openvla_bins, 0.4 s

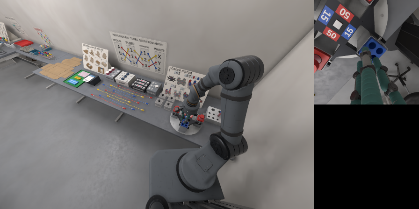R 205 115 783, -2 63 78, 83 44 -34, 26. Base. Camera 1632, 0 -61 -79

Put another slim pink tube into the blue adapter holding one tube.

128 120 118 128 128 128 50 128 128 128
